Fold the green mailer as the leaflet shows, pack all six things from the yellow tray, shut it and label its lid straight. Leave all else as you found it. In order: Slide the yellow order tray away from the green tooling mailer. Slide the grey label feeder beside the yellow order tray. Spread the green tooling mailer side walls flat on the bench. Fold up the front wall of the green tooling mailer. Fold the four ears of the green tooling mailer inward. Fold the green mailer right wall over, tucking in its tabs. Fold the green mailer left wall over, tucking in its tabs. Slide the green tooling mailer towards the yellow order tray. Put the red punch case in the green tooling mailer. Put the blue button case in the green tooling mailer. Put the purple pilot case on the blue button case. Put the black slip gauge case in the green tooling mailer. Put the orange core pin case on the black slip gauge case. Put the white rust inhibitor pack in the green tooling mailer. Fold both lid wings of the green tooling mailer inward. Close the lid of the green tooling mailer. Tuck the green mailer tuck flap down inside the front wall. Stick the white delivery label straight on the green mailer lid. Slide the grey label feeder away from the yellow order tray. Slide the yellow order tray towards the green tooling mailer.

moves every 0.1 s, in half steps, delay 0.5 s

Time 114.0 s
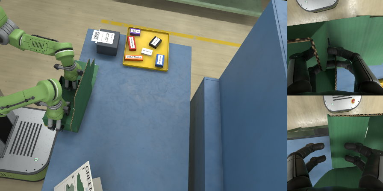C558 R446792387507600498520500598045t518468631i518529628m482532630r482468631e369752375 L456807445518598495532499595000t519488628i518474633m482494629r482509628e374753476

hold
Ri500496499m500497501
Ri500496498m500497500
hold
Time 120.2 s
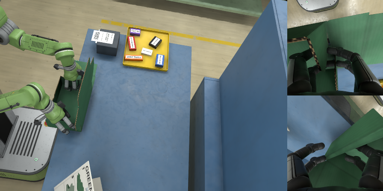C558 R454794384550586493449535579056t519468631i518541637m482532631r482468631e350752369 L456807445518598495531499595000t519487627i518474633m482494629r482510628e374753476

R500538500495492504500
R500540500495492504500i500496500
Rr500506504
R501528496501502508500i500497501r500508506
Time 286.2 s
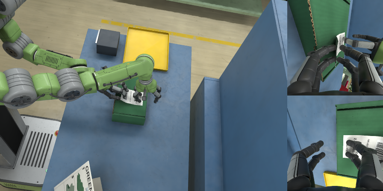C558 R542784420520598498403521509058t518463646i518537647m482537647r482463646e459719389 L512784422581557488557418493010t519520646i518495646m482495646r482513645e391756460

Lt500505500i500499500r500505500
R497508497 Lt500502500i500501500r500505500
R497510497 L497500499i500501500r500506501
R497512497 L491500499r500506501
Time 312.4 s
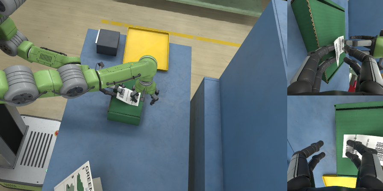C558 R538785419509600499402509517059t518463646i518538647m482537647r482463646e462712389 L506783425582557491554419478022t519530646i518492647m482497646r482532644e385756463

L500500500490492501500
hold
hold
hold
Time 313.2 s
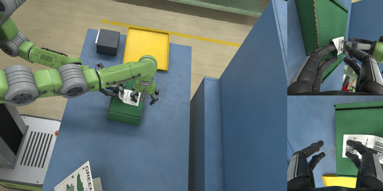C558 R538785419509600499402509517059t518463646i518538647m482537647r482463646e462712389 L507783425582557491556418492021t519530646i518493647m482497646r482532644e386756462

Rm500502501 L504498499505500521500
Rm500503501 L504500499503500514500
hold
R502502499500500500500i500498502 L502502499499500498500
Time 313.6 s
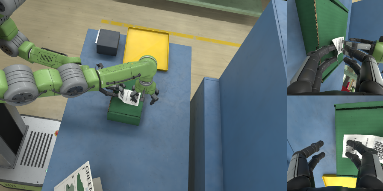C558 R538785419509600499402509517059t518463646i518538646m482537646r482463646e463711389 L507783425581558491557418492021t519530646i518493647m482497646r482532644e387756462

hold
hold
Ri500501500m500499500
Li500499500
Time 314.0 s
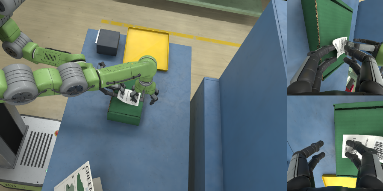C558 R538786419509600499402509517058t518463646i518536646m482536646r482463646e463710389 L507783425573568492567427490021t519530646i518493647m482498646r482532644e392756460

R497508499 L497500499501500504500
R499524498500500494500 L497498499502500512500
R499536496499500492500i500501500 L499496498503500520500
R496538495m500497500 L498496501504500524500
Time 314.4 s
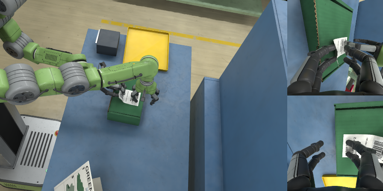C558 R538785419507600499402507517058t518463646i518536647m482539647r482463646e463710389 L507783425573567492567426490020t519530646i518494647m482497646r482532644e392756460

Rm500497501 L499498503504498524500
Ri500501502 L496502506504498518500
Rm500497502 L492500507503500514500
Ri500501503 L490500508502500512500i500499500
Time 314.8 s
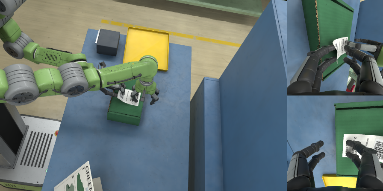C558 R538785419509600499402509517058t518463646i518537646m482539646r482463646e463711389 L507783425571570493569429489021t519530646i518493647m482498646r482532644e393755459

Rm500496502 L489500506503498508500
Rm500495502 L493500504501498504500
Ri500502503m500496502 Lt500501500r500499501
Lr500498501
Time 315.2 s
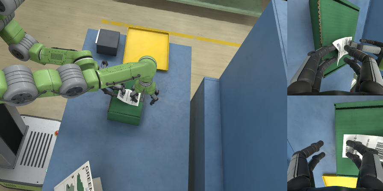C558 R538786419510600500402510517058t518463646i518537645m482539645r482463646e463712389 L506783425560580494579440488020t519530646i518494647m482498646r482532644e400754456

Ri500504503m500497502
R501538496i500504503m500497502 Lr500499501
Ri500504503
Ri500505503m500497502 L506502500r500500501
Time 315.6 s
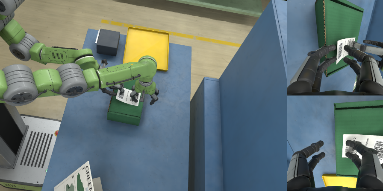C558 R538786419510600500402509517056t518463646i518535645m482537646r482463646e463711389 L503783426555583495582445488020t519530646i518494647m482498646r482532644e401753456

L509504501r500501501
Ri500506503
L506504500
Ri500506503
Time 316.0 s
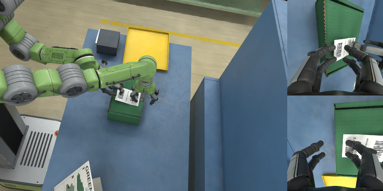C558 R538786419510600500402510517057t518463646i518535646m482537646r482463646e463711389 L504783426555583495582445488021t519531646i518493647m482498646r482530645e401753456

Ri500507502
R501538496 L503500501t500495500i500482500m500480501r500495500
R501532496 L494492508t500501500i500475500m500471501r500501500
R499524496i500508502 L490482520499496503500t500508500i500472499m500469500r500507500
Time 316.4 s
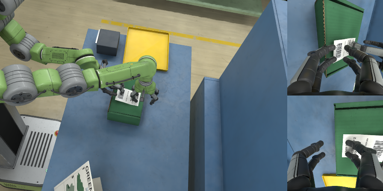C558 R538785419510600500402510517057t518463646i518535646m482537647r482463646e463711389 L504783426555583495582445488021t519531646i518493647m482498646r482531646e402753455

R499512496496500495500 L498476543496482506500t500515500i500477499m500474499r500514500
R497502499 L507474565491468510500t500517500i500480499m500478499r500517500
R496492499m500496500 L515474582487456513500t500517500i500481500m500480500r500518500
R488484502498500494500 L518474591486450515500t500517500i500481500m500481500r500518500
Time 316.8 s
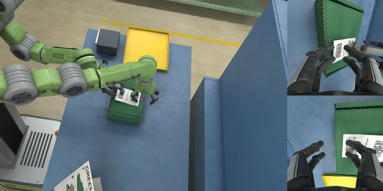C558 R538785419510600500402509516057t518463646i518536647m482538647r482463646e463711389 L504783426555583495582445488027t519528646i518485647m482489647r482529646e402753455

R470484506500500494500i500502500m500501499 L516482596484446516500t500517500i500481500m500482500r500518500
R452490508500500494500i500496498m500502499 L509492601484446516500t500515501i500482500m500482500r500518500
R449500507498500494500i500495498m500503499 L504498600484446516500t500514501i500485500m500485500r500515500
R460506505i500496498 L502502601487446517500t500508500
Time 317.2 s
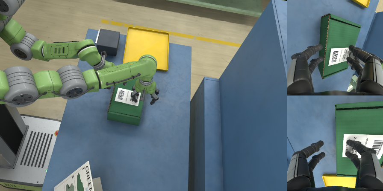C558 R538785419510599498402510516060t518463646i518539648m482536648r482463646e462714389 L504778437551586499586449504073t519545646i518456646m482456646r482544647e401752456

R475516502 L504506600487446517500t500504499
R491522499500500500500i500499500 L505506602486448515500
R497526497 L505506602484448516500
R495522497 L503504602486446515500t500501500
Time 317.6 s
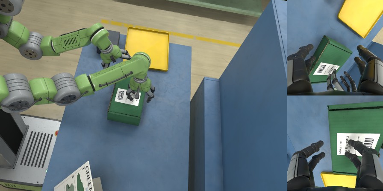C558 R532783420514599498402515516061t518463646i518540648m482536647r482463646e455725388 L507775458540591506582461543119t519567647i518432647m482432647r482568647e409749455

R495522497 L502504601486446515500
R497518497 L505506602486448515500
R497506497 L506506599486450515500
R493492498501500502500i500502502m500503502 L505504591488454515500
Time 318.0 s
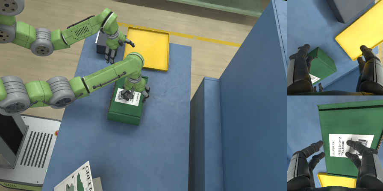C558 R528785421515599498403516516059t518463646i518538646m482537646r482463646e450731388 L507777480527596507562477575126t519573646i518426647m482426647r482574647e419747459

R481486500501500508500 L501500561492468509500
R469484502502500512500 L495496529497484503500
R459494503503500514500m500499499 L492496507500494500500
R457504504503502514500i500499499m500499499
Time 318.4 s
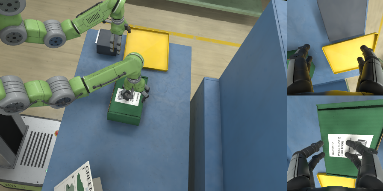C558 R527786421514599498402515516057t518463646i518536645m482535646r482463646e450731388 L507778502513599503530493595126t519574647i518426647m482426647r482574647e431742468

R471516501501500510500 L497498497
R489522499502500506500
R500524500
R499524498
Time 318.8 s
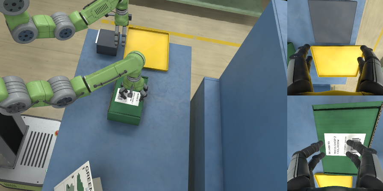C558 R524784422508600498402508516059t518463646i518538647m482538647r482463646e450731388 L507779513507600499511500599126t519574647i518426647m482426647r482574647e438738477

R495526497r500498501
hold
R495518497i500500501m500499501r500497502
R495508497
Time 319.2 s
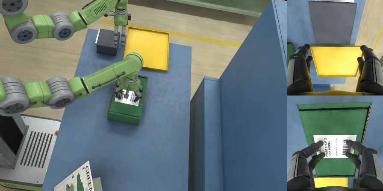C558 R519787422502600499401502516058t518463646i518537646m482537646r482463646e449732387 L507778513507600500510500599126t519574647i518426647m482426647r482574647e438738477

R494490496t500499501r500497502
R494472494t500500501i500500501r500496502
R492452484r500498500
R489444474t500501500r500501500
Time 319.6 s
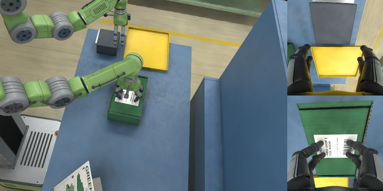C558 R519787422503600500401503517058t519463646i518537646m482537646r482464646e450731388 L506778513507600500511500599126t519574647i518426647m482426647r482574647e438738477

R488450470r500502499 L495496497
R490460476i500500499
R496478487
R498494494
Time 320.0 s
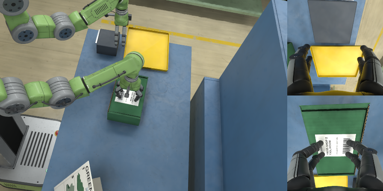C558 R519783422502600500401502516059t518462647i518537647m482537647r482461648e449731387 L507779513507600500511500599126t519574647i518426647m482426647r482574647e438738477

hold
hold
hold
hold
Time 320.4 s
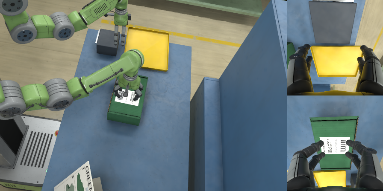C558 R517774417502600500401502516057t518463647i518537647m482537647r482463647e448731385 L507778513507600500511500599126t519574647i518426647m482426647r482574647e438738477

L495496497
R497498497 L492494496
L492494496
hold
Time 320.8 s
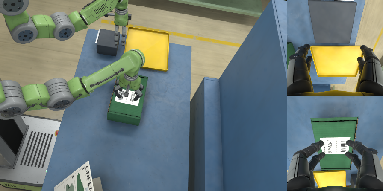C558 R518774417501600500401501516058t518463647i518537646m482537647r482463647e449730385 L507779513507600500511500599126t519574647i518426647m482426647r482574647e438738477

hold
R485496482501510497500 L497498499
R473494463503522497500
R457494434503538497500
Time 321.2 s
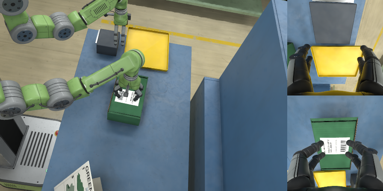C558 R517774416501600500401501516058t518463647i518537646m482537647r482463647e448730385 L506778513507600500510500599126t519574647i518426647m482426647r482574647e437738476

R444490415504550494500
R436490403504558494500
R433490402504560494500
R433492400505562496500
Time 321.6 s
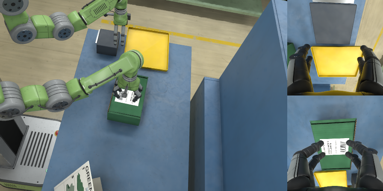C558 R516773414502600500402502521058t518463647i518537646m482537647r482463647e447731384 L506778513507600499510500599126t519574647i518426647m482426647r482574647e437738476

R433492402505562496500
R435492402505562496500
R434492400504562494500
R434492398504562494500
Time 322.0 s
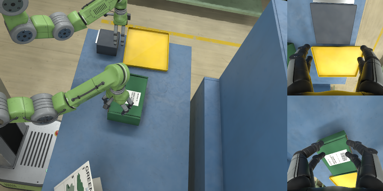C558 R505771397508600503417505555058t518463647i518537646m482537647r482463647e436741374 L506778513507600499511500599126t519574647i518426647m482426647r482574647e437738476

R434490400505562496500
R436492403505562496500
R440492409505558496500
R450494428503546497500
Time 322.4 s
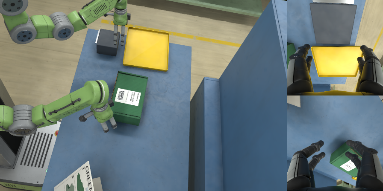C558 R492769376514599503449505586058t518463647i518537646m482537647r482463647e419745363 L506778513507600499511500599126t519574647i518426647m482426647r482574647e437738476

R466496450501530497500
R483500474500516500500
R492500490
hold
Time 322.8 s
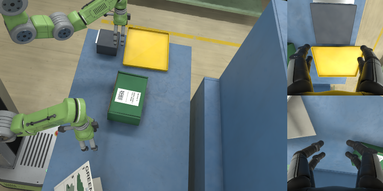C558 R479767355519598500492501600058t518463647i518537646m482537647r482463647e404747357 L506778513507600499511500599126t519574647i518426647m482426647r482574647e437738477

R497500499
hold
Re476464504
hold
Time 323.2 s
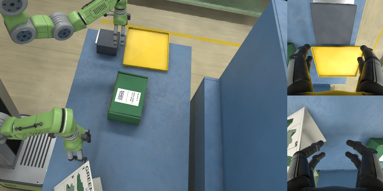C558 R474766346521598498511499599058t518463647i518537646m482537647r482463647e397748356 L506778513507600500511500599126t519574647i518426647m482426647r482574647e437738476

R500502500 L497498499
hold
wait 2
B496499500
B483497499
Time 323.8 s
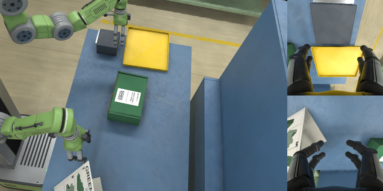C558 R474767346520598498511500599058t518463647i518537646m482537647r482463647e397747356 L506778513507600500511500599126t519574647i518426647m482426647r482574647e437738476

B469495499
B462494499
B467495499
B480497499
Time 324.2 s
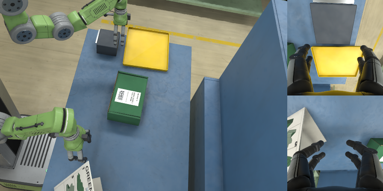C558 R474767346520598498511500599058t518463647i518537646m482537647r482463647e397748356 L506778513507600500511500599126t519574647i518426647m482426647r482574647e437738476

hold
hold
hold
hold
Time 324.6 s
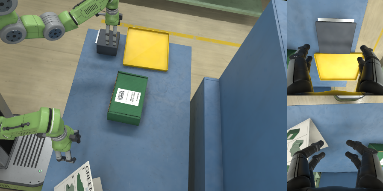C558 R461767345520598498511500599058t518463647i518537646m482537647r482463647e385747356 L493778512507600500511500599126t519574647i518426647m482426647r482574647e426738476

hold
hold
hold
hold
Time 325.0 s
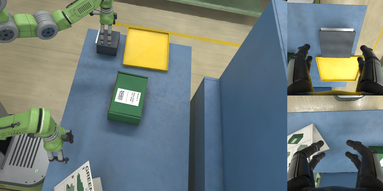C558 R458767345520598498511500599058t518463647i518537646m482537647r482463647e381748356 L491778512507600500511500599126t519574647i518426647m482426647r482574647e422738476

hold
hold
L500508500
L496514501
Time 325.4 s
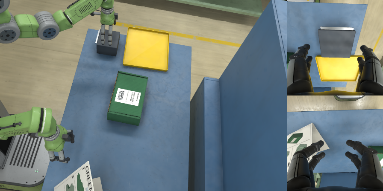C558 R457766345521598498511500599058t518463647i518537646m482537647r482463647e381747356 L490778512507600500511500599126t519574647i518426647m482426647r482574647e422738475

L496526501
L498536501
L500548500
L502552499500500500500
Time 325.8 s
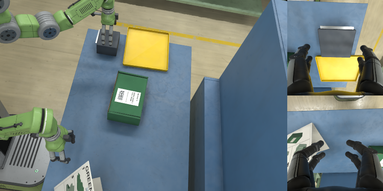C558 R459767345520598498511500599058t518463647i518537646m482537647r482463647e381748356 L491778512507600500511500599126t519574647i518426647m482426647r482574647e422738475

L499546498
L497534499
L496516499
hold
